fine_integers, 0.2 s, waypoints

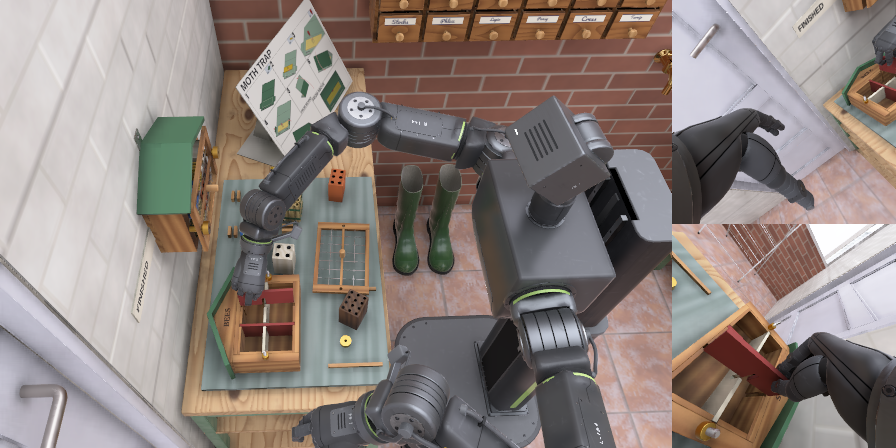R 608 22 938, 24 0 -97, 8 100 2, 1, tips 12 30 105, 20 43 106, 5 45 105, -8 36 47, -18 35 43. L 447 352 1139, 0 0 -100, -100 0 0, 81, tips 13 11 103, 20 -89 104, 6 -90 105, -8 -34 56, -18 -33 50. Base. Camera 457 539 1953, -3 -56 -83, -100 4 1
60844,2245,93828,1221,28974,95,121,1187,3024,10467,1961,4295,10571,545,4514,10475,-843,3616,4662,-1827,3532,4270,44723,35237,113875,22199,-22191,-9,8060,1270,1062,10321,1967,-8898,10428,553,-8952,10524,-845,-3385,5552,-1794,-3252,5021,0,0,0

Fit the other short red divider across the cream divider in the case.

60832,2269,93826,2085,29084,175,46,1715,4668,9873,1867,3769,10350,495,3870,10179,-851,3635,4632,-1793,3532,4273,44718,35261,113857,22208,-22200,-7,8060,1261,1034,10330,1974,-8904,10425,559,-8953,10525,-824,-3384,5633,-1806,-3288,5055,-14,-27,0
